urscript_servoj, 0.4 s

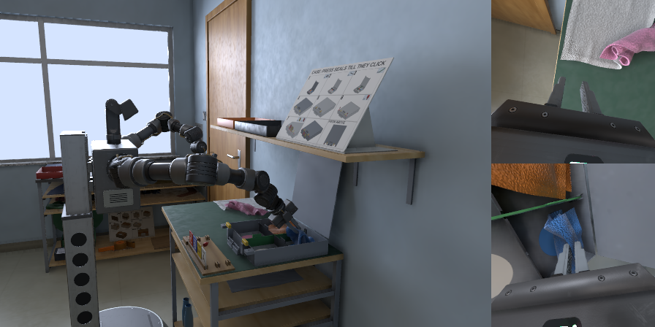R joints 107 58 -124 82 -35 -7 -153, 696 -522 873, 67 -3 -74, 74 -4 67, 8. L joints 121 32 -121 107 -62 8 -20, 567 239 919, 24 -5 -97, -6 -100 4, 30. Torso joints 617. Base. Camera -53 -1699 1381, 40 90 -17, 91 -40 1
servoj([1.8709, 1.0124, -2.1626, 1.4258, -0.6060, -0.1303, -2.6649]) # right
rq_move(236) # right
servoj([2.1081, 0.5613, -2.1151, 1.8734, -1.0814, 0.1421, -0.3438]) # left
rq_move(186) # left
set_torso([0.617])
set_base([0.000, 0.000, 0.0000])

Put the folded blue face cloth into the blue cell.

servoj([1.8706, 1.0114, -2.1664, 1.4297, -0.6268, -0.1247, -2.6607]) # right
